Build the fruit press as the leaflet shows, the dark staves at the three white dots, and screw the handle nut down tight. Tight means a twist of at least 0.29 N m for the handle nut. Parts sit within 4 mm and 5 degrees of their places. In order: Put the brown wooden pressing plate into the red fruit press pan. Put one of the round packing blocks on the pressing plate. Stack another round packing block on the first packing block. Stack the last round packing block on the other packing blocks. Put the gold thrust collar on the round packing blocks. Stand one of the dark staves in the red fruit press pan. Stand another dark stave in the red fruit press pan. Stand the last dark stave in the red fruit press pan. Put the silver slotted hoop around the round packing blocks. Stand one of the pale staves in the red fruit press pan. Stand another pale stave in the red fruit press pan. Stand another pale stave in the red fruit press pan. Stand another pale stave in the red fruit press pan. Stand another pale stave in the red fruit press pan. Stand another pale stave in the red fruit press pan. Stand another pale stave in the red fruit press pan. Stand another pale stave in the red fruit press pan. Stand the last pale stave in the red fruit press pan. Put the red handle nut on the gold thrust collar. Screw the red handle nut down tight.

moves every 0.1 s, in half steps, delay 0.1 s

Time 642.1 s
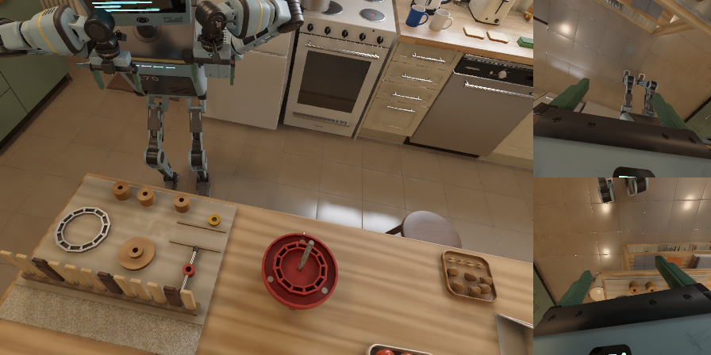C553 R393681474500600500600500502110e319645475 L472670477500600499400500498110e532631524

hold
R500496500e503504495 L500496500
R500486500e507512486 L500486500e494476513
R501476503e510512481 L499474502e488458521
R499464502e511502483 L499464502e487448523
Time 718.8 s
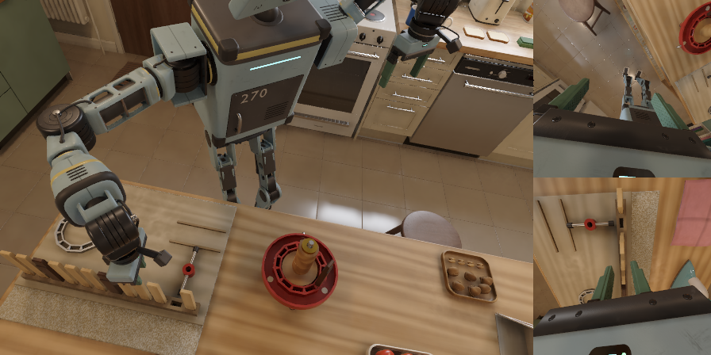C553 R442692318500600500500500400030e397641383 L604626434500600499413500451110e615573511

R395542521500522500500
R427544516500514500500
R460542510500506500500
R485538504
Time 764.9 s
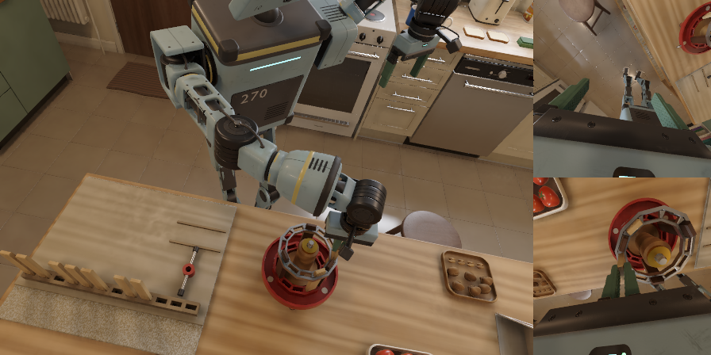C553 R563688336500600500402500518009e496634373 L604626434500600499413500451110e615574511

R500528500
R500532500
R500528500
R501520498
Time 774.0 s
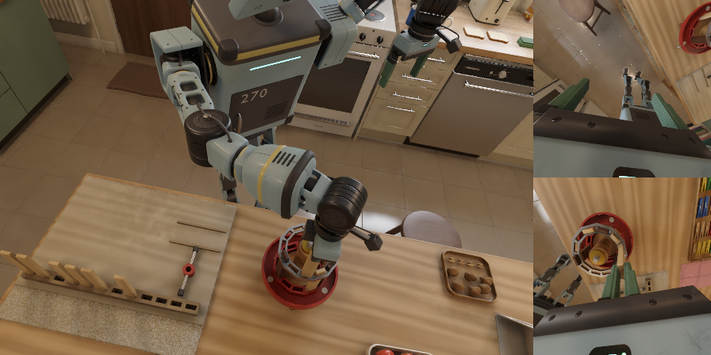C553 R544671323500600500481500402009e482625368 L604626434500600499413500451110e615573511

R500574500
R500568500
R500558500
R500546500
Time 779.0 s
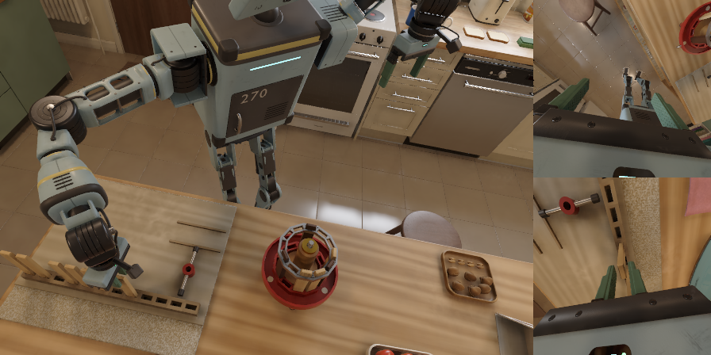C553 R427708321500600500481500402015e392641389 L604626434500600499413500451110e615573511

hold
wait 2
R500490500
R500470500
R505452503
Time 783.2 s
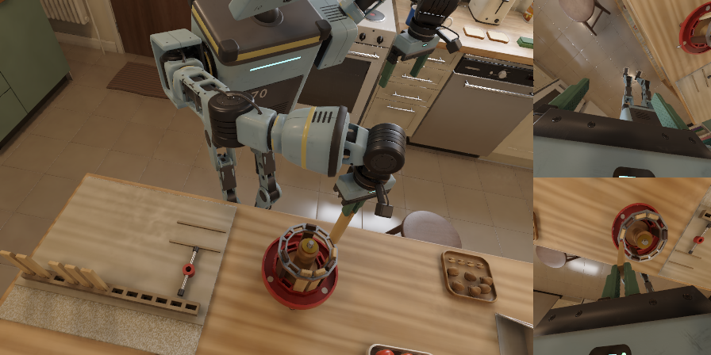C553 R563657346500600501406500467009e494617375 L604627434500600499413500451110e615574511

R500522500
R500522500
R500530500
R500538500
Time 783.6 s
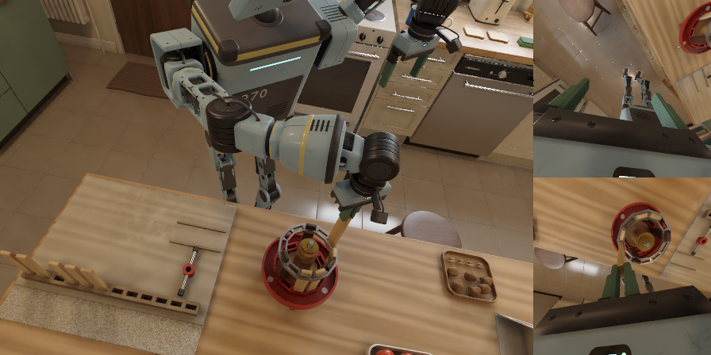C553 R563663345500600501406500467009e493620373 L604626434500600499413500451110e615574511

R500554500
R500568500
R500576500
R500574500
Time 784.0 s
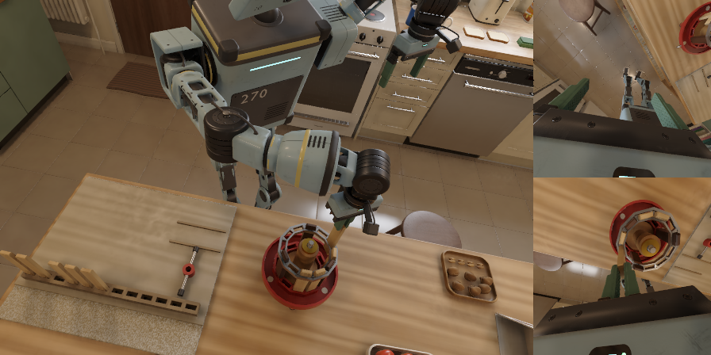C553 R563675345499600501406500467009e491626371 L604626434500600499413500451110e615574511

R500566500
R500558500
R500544500
R500532500
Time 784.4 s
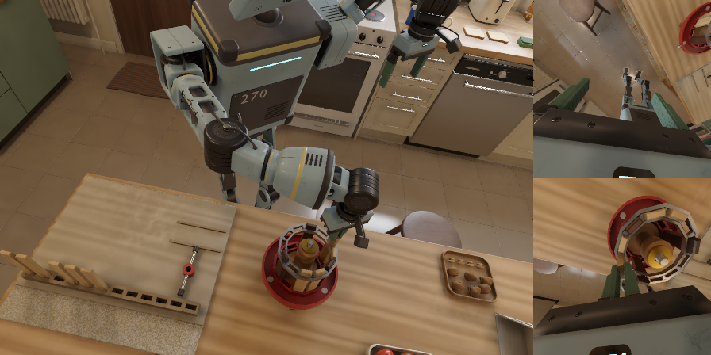C553 R563689345500600501406500467009e490633370 L604626434500600499413500451110e615574511

R500528500
R502530501
R502528501
R500520500
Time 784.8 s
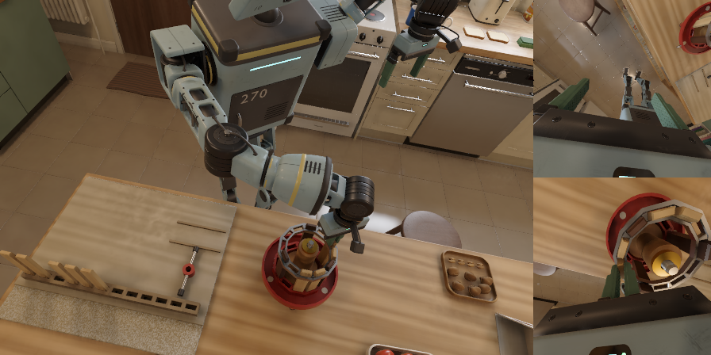C553 R563696346499600501406500467009e490637370 L604626434500600499413500451110e615574511

hold
R500508500
hold
hold
R500508500500500500521
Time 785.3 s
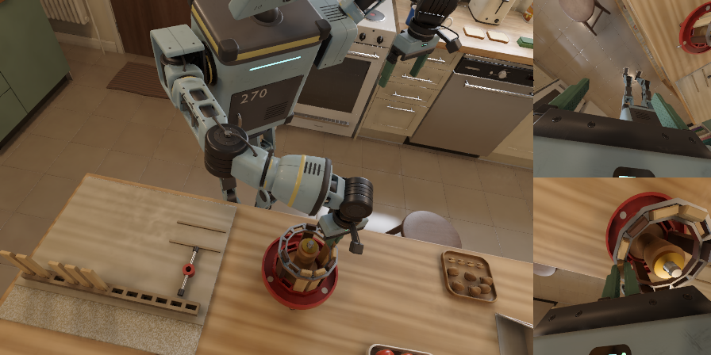C553 R563696346500600501406500467009e490637370 L604626434500600499413500451110e615574511

hold
hold
hold
R498490499
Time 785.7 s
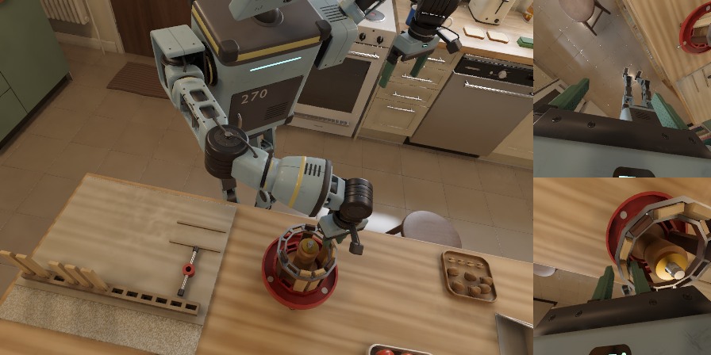C553 R563697346500600501406500467030e490638370 L604627434500600499413500451110e615574511

R498468499
R492440497500498500500
R478414497
R450410496500494500500
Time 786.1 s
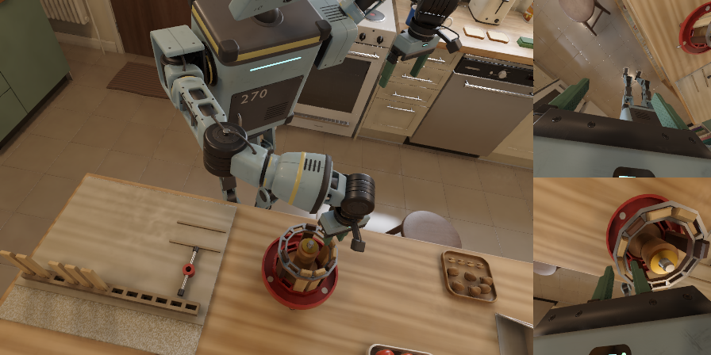C553 R562691345500600501406500466030e489635369 L604626434500600499413500451110e615574511

R417422491500484500500e417450476
R393446487500478500500
R383464485500476500500
R379482487502476501500
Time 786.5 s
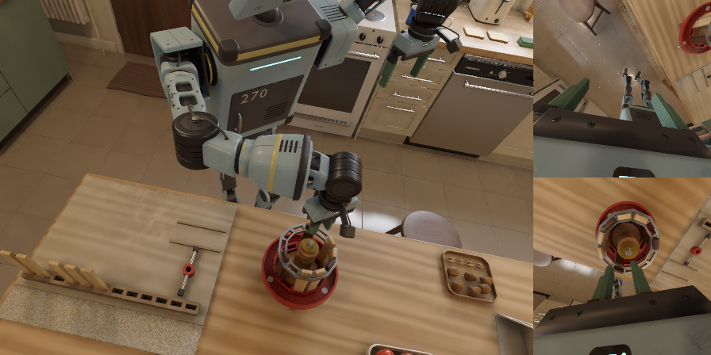C553 R546674343500600500410500457030e473625365 L604626434500600499413500451110e615573511

R379490487502476501500
R376498485502476501500
R376506485502476501500
R376510485502476501500
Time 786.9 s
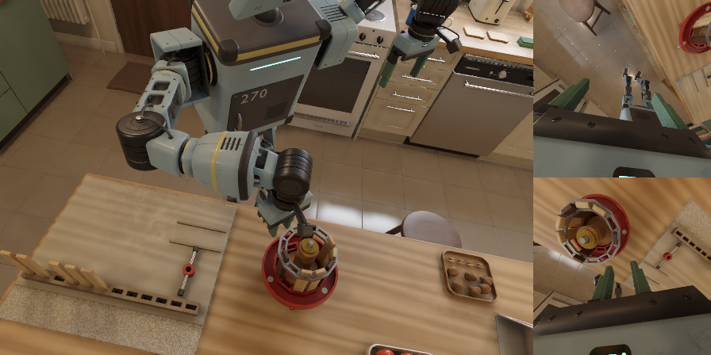C553 R520671340500600500419500442030e447625363 L604626434500600499413500451110e615574511

R379514487502476501500
R377518486500478500500
R377520486500478500500
R380522485500478500500e413514541
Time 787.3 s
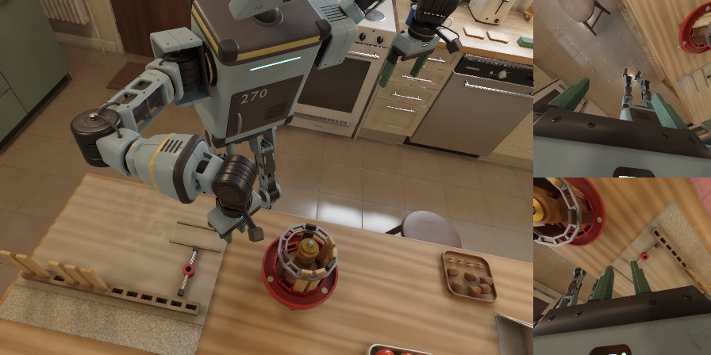C553 R493674337500600500430500428030e424629368 L604626434500600499413500451110e615574511

R380524485499478502500e416512547
R382526486499476502500
R381528488502476501500
R382532486502478501500
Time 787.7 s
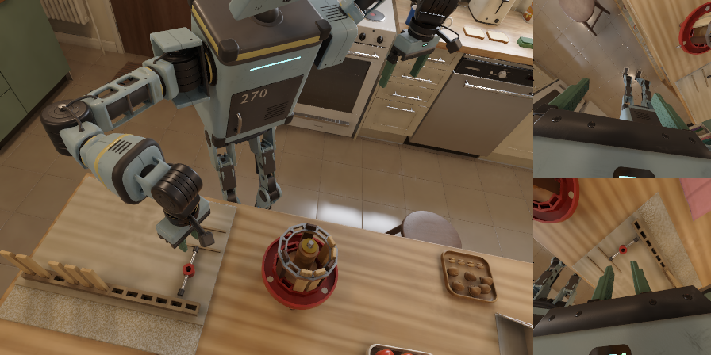C553 R467679333500600499444500417030e405632377 L604626434500600499413500451110e615573511

R380532485500478500500
R382534486500478500500
R382536486500478500500
R385538486499476502500
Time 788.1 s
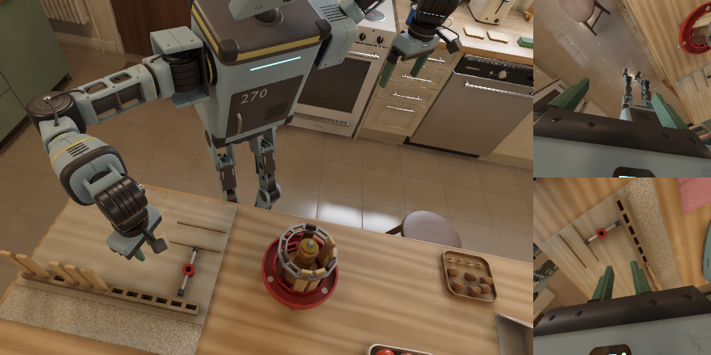C553 R442686330501600500458500409030e392637388 L604626434500600499413500451110e615574511

R385542486499476502500
R391544488500478500500
R397548489500480500500
R420548490500484500500
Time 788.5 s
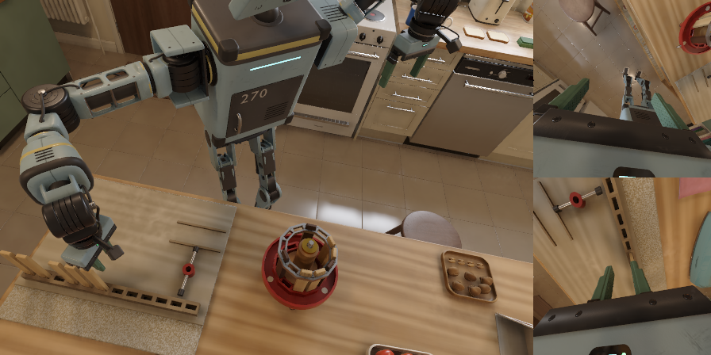C553 R417695327501600500475500403030e385639397 L604626434500600499413500451110e615574511

R451544494
R481538497499498502500
R496536499
R500526500
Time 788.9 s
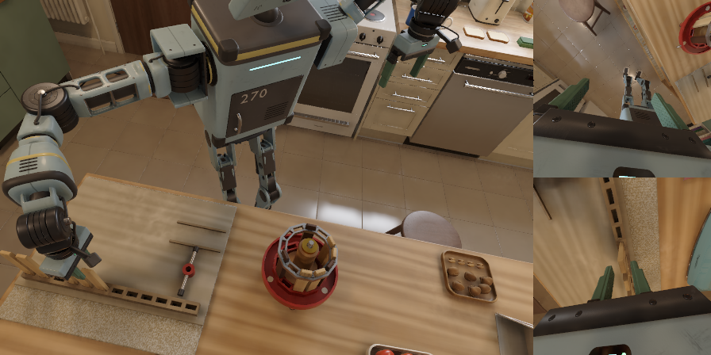C553 R405705325501600500482501402030e384640398 L604626434500600499413500451110e615573511

R500512500
hold
hold
hold
hold
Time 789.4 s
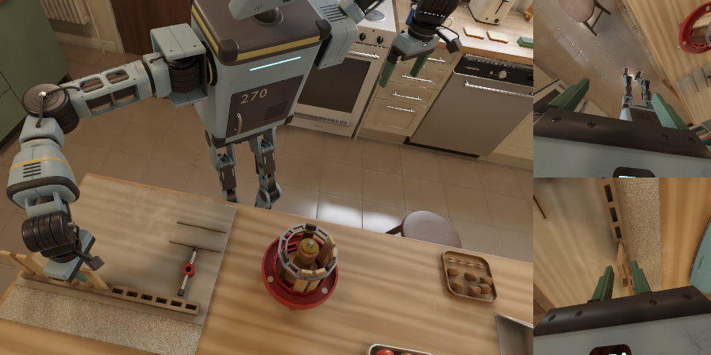C553 R405708325500600500481500402030e385640398 L604626434500600499413500451110e615573511

R500500500500500500470
hold
hold
hold
hold
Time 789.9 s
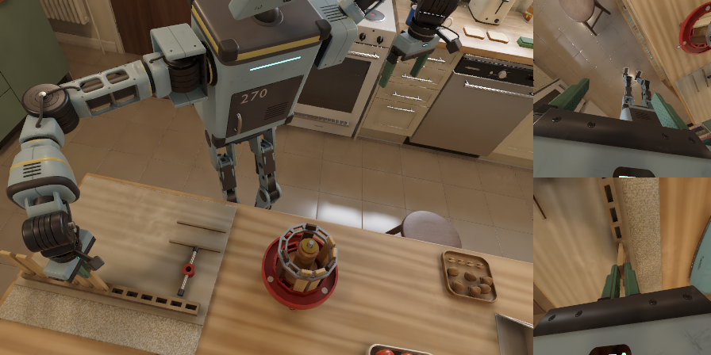C553 R405708325500600500481500402009e385640398 L604626434500600499413500451110e615573511

hold
R500488500
R500470500
R504456501
R513454506
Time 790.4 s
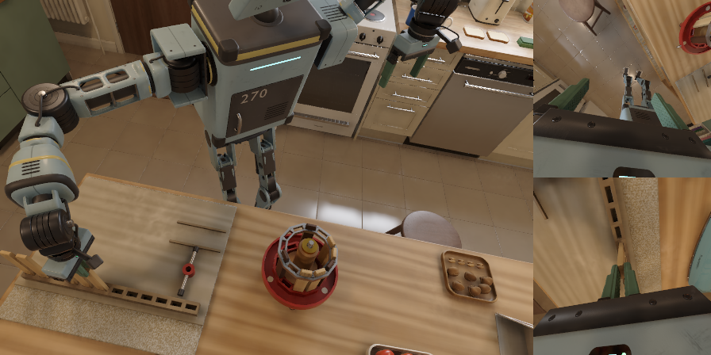C553 R405705325501600500481500402009e384640398 L604626434500600499413500451110e615573511

R536452507500502500500
R567448508500506500500
R592446506500510500500
R608444504502514501500
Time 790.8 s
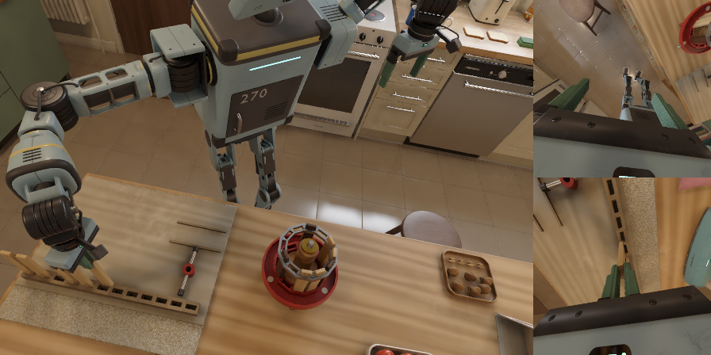C553 R413695327500600500479500402009e384639398 L604626434500600499413500451110e615573511

R614448501503514499500e534484453
R617450501501512498500
R614448499498514499500
R614452501500514500500
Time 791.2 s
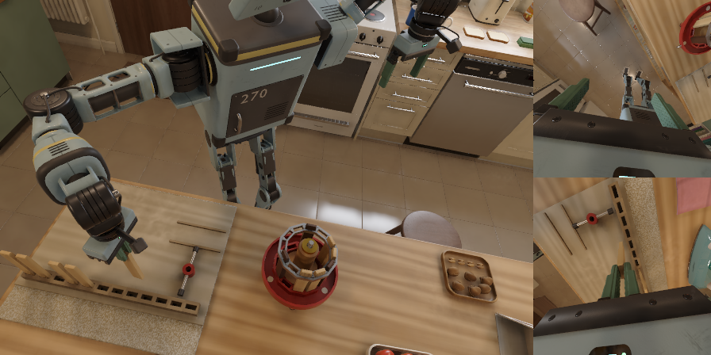C553 R437683327500600500470500405009e392636389 L604627434500600499413500451110e615574511

R616454498500512500500
R618456499500512500500
R616456498501514498500
R616456498501514498500
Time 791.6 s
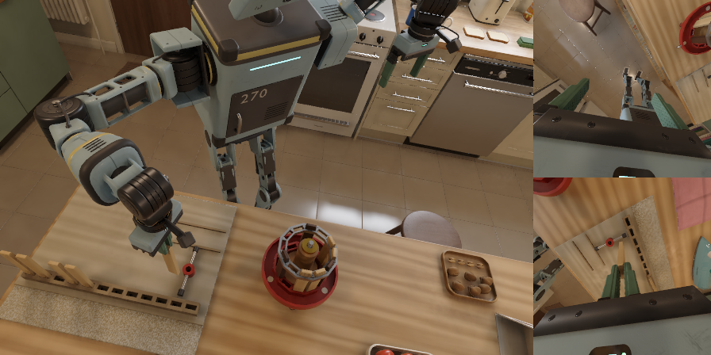C553 R462673328500600500461500408009e405632377 L604626434500600499413500451110e615573511

R616458498500512500500e585466458
R616458498500512500500
R619458497498514499500
R619462497498514499500
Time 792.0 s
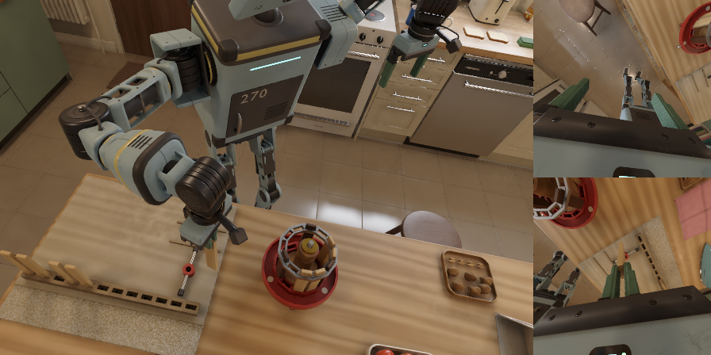C553 R487664328500600501452500412009e424625368 L604626434501600499413500451110e615573511

R619464497500514500500
R620466496500514500500
R619468497498514499500
R615474497498514499500
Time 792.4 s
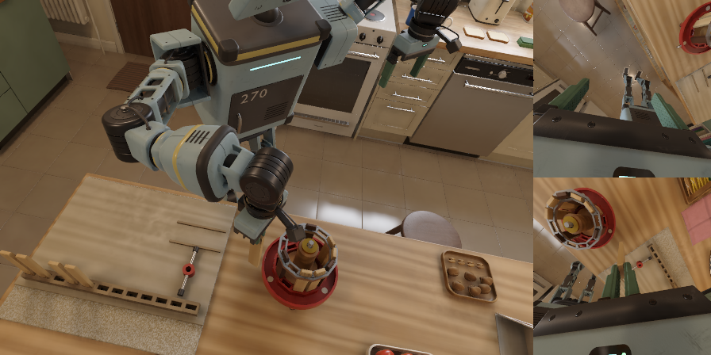C553 R513656327500600501442501418009e448620364 L604626434501600499413500451110e615573511

R598484498498510499500
R569500498498506499500
R535506497
R511506498500502500500
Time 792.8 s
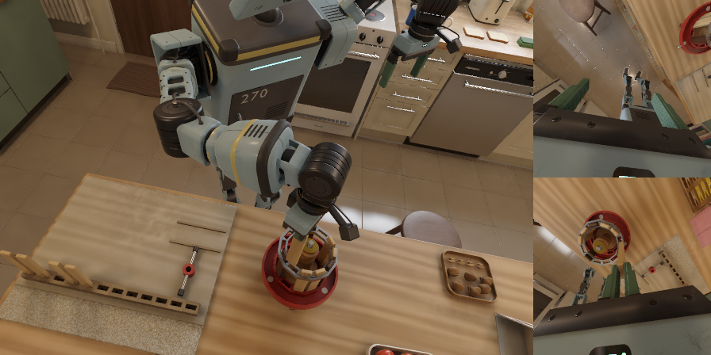C553 R534652327500600500436500423009e470617366 L604627434500600499413500451110e615573511

hold
R500500500
hold
hold
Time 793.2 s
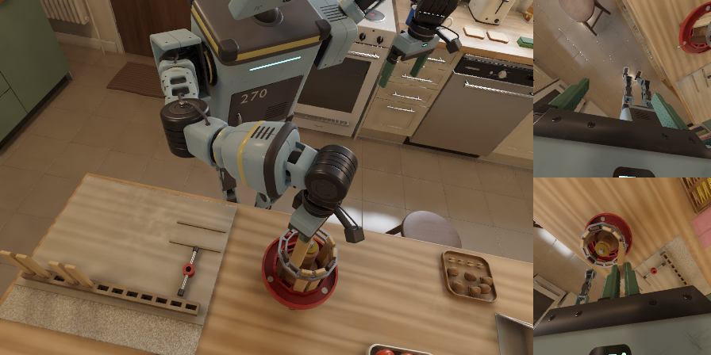C553 R535653327500600500436500424009e472617366 L604626434500600499413500451110e615573511

hold
hold
R500516500
R500530500
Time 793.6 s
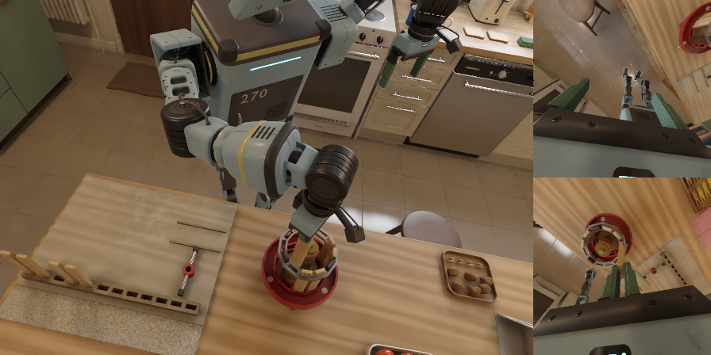C553 R535653327500600500436500424009e472617366 L604626434500600499413500451110e615573511

R500534500
R500528500
R500524500
R500522500
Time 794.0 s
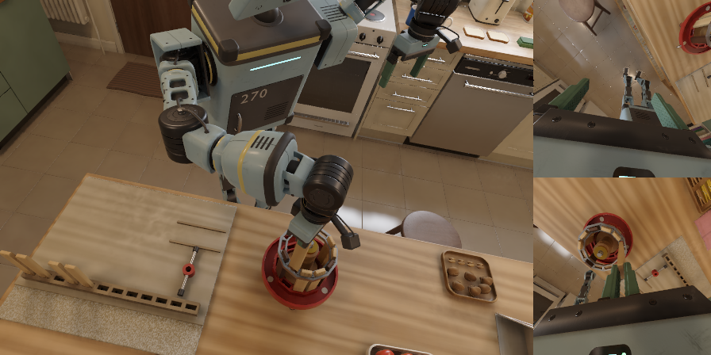C553 R535659327500600500436500424009e471620365 L604626434500600499413500451110e615574511

R500526500
R500538500
R500554500
R500570500
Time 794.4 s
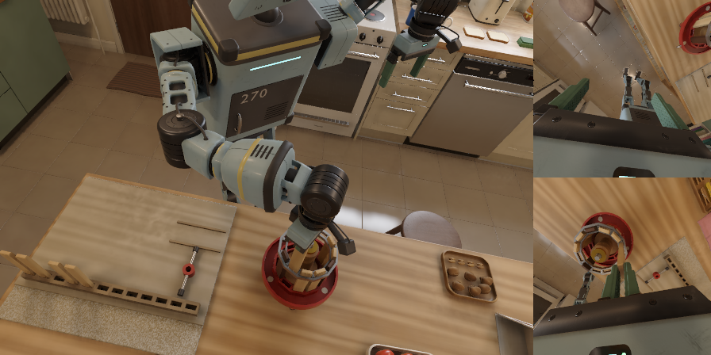C553 R535667327500600500435500424009e470623364 L604626434500600499413500451110e615573511

R500574500e492528494
R500574500
R500568500
R500558500
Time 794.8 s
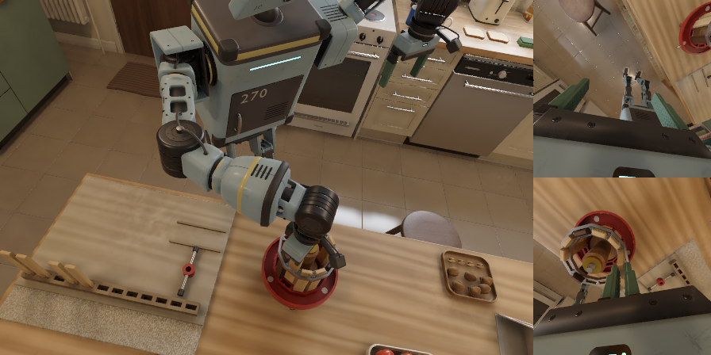C553 R536683327500600501436500424009e468630363 L604626434500600499413500451110e615573511

R500542500
R500532500
R500530500
R500530500
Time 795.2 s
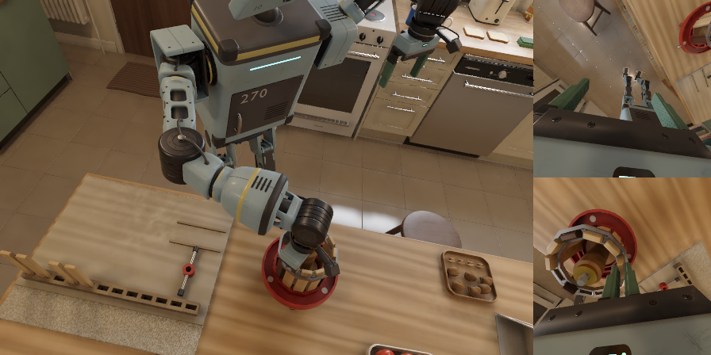C553 R535692327500600501435501424009e468635363 L604626434500600499413500451110e615573511

R500528500
R500520500
hold
R500508500
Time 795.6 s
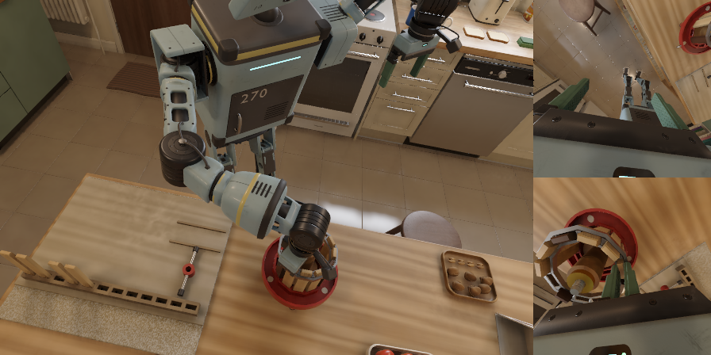C553 R535696327500600501435501424009e468637363 L604626434500600499413500451110e615573511

hold
hold
R500508500500500500521
hold
hold
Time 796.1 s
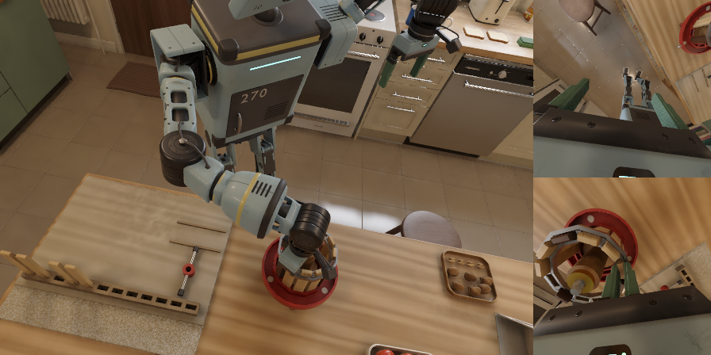C553 R535696327500600500435500424012e468638363 L604627434500600499413500451110e615573511

hold
R500486500
R500468500
R488444499500498500500
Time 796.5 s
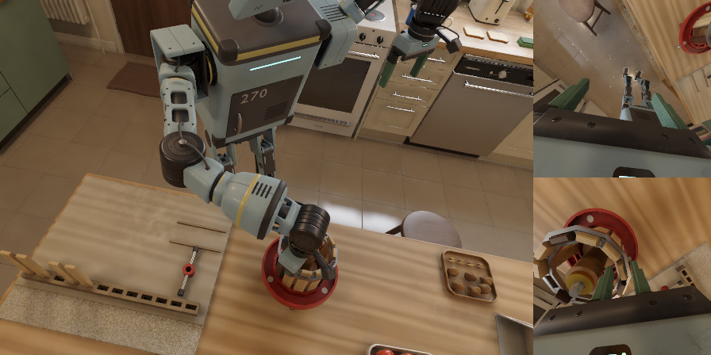C553 R535696327500600500435500424030e468638363 L604626434500600499413500451110e615573511

R466428501
R434428502500494500500
R401446501500490500500
R380468500502488501500
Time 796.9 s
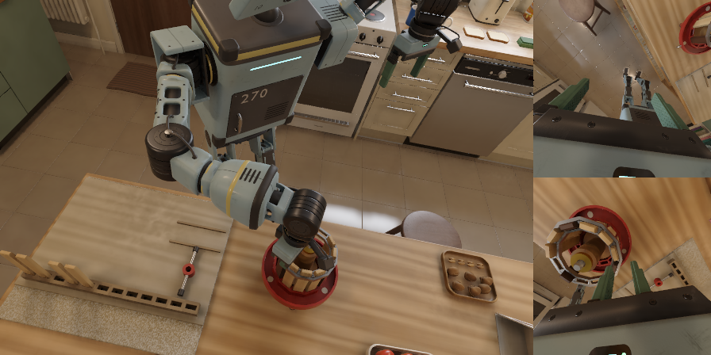C553 R528683327500600500437500422030e460631362 L604626434500600499413500451110e615573511

R375484501502486501500
R375494504500486500500
R374500503500486500500
R372506501502486501500e396504534
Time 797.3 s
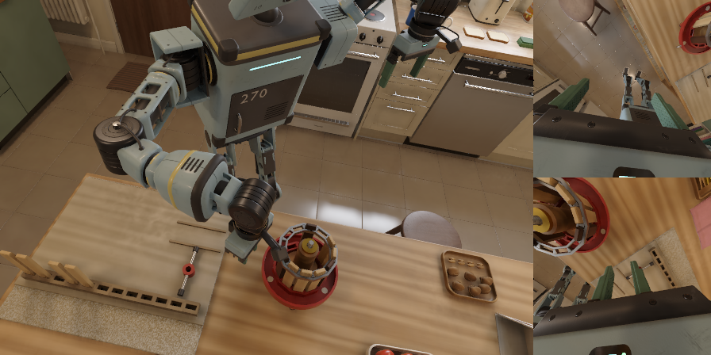C553 R502678327500600499445500416030e435630364 L604627434500600499413500451110e615573511

R375512501502486501500
R375514501502488501500
R374516503500488500500
R374520503500488500500
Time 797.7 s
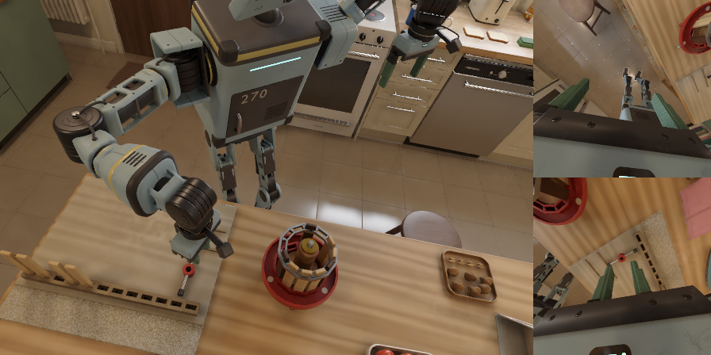C553 R474680327500600500454500411030e413632372 L604626434500600499413500451110e615574511

R376522502502488501500
R377524500502488501500
R376526502500486500500
R376528502500486500500
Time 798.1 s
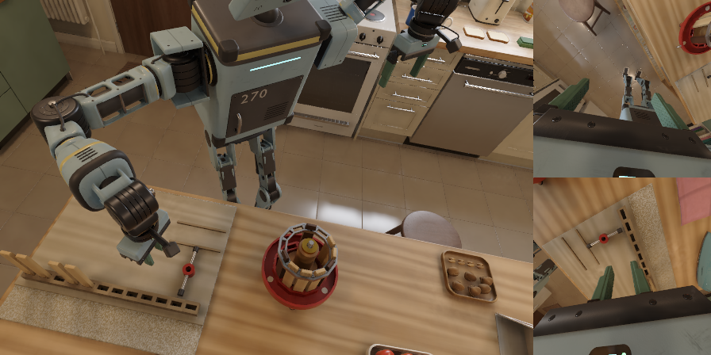C553 R447685327500600500463500407030e396636384 L604626434500600499413500451110e615574511

R376530502499488502500
R376534502499488502500
R379536501500486500500
R384538502500486500500
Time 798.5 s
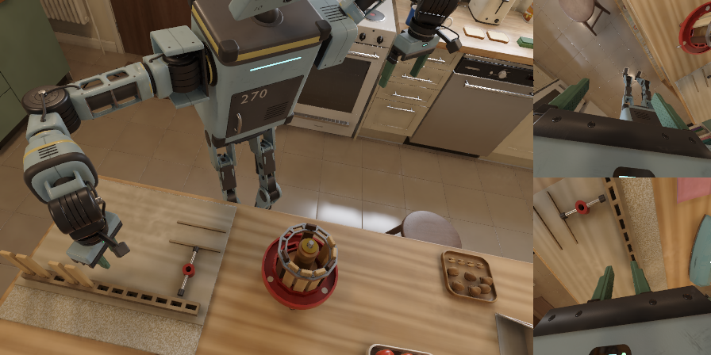C553 R421691327500600500472500404030e386639396 L604626434500600499413500451110e615574511

R391542502500488500500
R415544501500492500500
R447544501499496502500
R477540499
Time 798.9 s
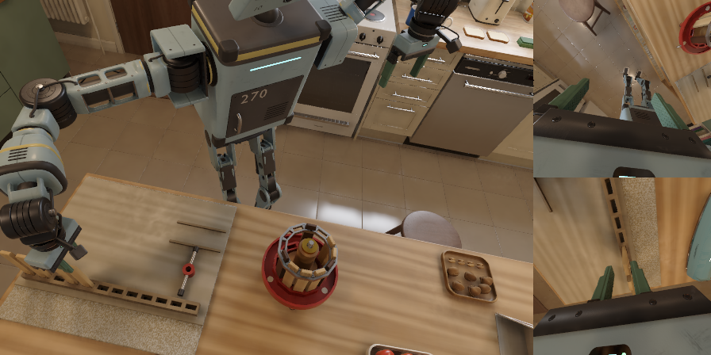C553 R398700327501600500480500402030e382639402 L604626434500600499413500451110e615574511

R493536500
R500528500
hold
hold
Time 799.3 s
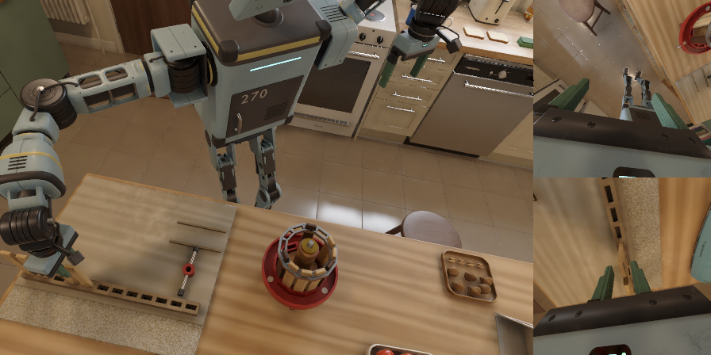C553 R395708327501600500481500402030e382640402 L604626434500600499413500451110e615574511

hold
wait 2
R500500500500500500470
hold
hold
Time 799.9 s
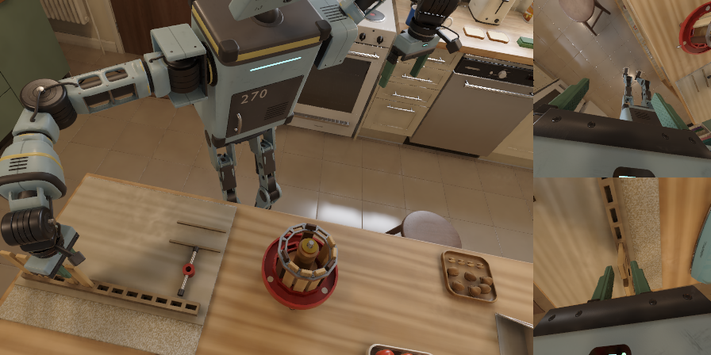C553 R395708327501600500481500402025e382640402 L604626434500600499413500451110e615574511

hold
hold
hold
R500488500
R500468500
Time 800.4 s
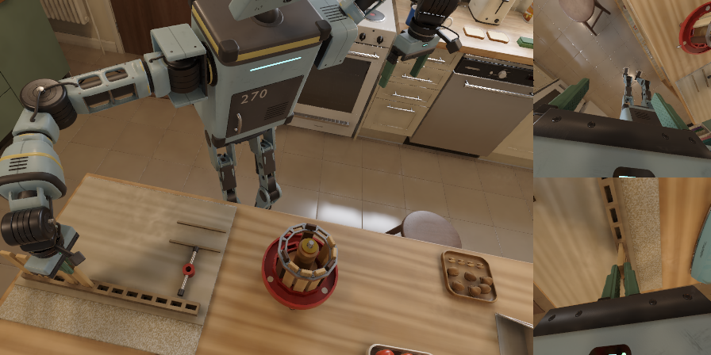C553 R395708327501600500481500402009e382640402 L604626434500600499413500451110e615574511

R504454505
R509450518
R529446532e487504523 Le501500498
R561440543502504501500e489506524
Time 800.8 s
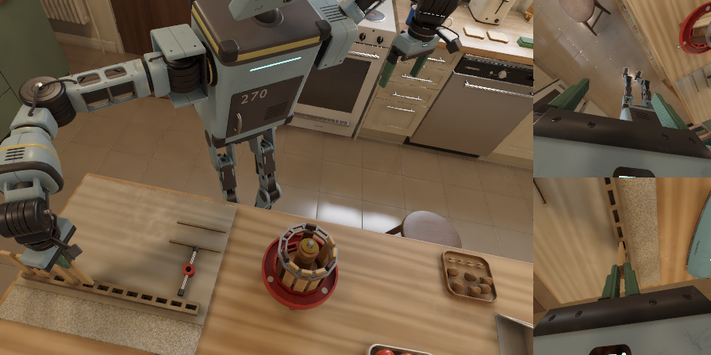C553 R396700329500600499481499402009e381639404 L604626434500600499413500451110e615574511

R588436544501508498500e495502511
R605442541503510499500
R613444532501510498500
R619450526500510500500
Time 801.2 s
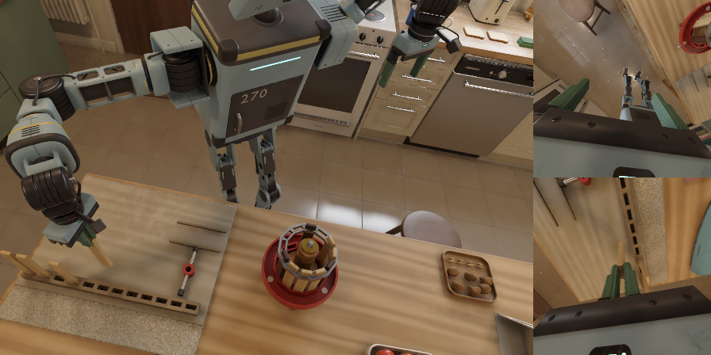C553 R413687338500600499476499403009e379640407 L604627434500600499413500451110e616574511

R622454523500512500500
R623456521503512499500
R625458518501512498500
R626462516501510498500
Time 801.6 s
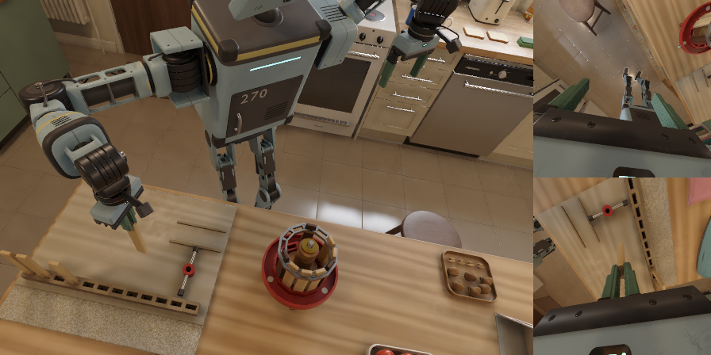C553 R434678343499600499469499405009e385637397 L604626434500600499413500451110e616574511

R625464514501510498500e564472429
R625464514500512500500e573466430
R625464511500512500500e580466433
R625468511501512498500
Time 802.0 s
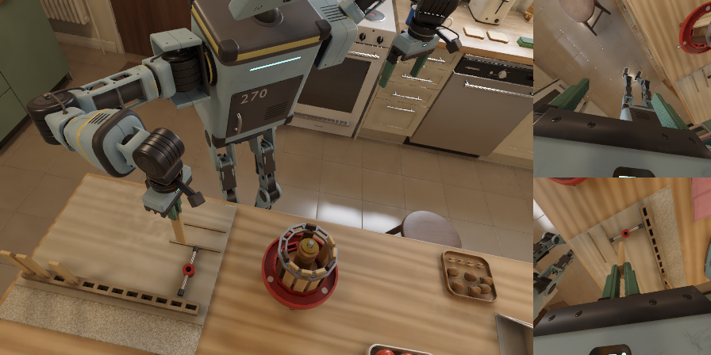C553 R465668347500600499460499408009e399632382 L604626434501600499413500451110e616574511

R626468509500512500500
R627468507498510499500
R627470507498510499500
R625472506501512498500e610468468
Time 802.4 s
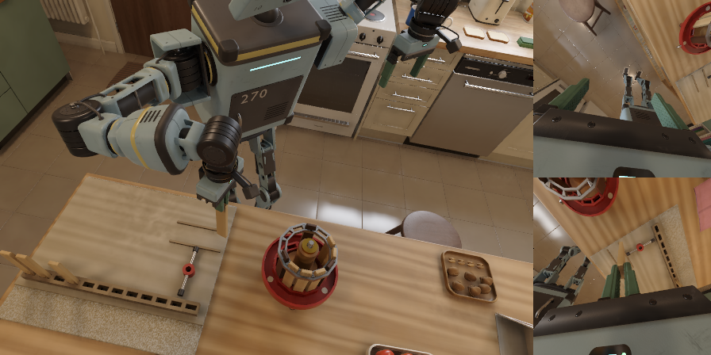C553 R488662349499600500453499412009e420625369 L604626434501600499413500451110e616574511

R625474506501512498500e614468477
R626476505498512499500e620472486
R629478504498512499500e626472495
R629480504498512499500e626478505
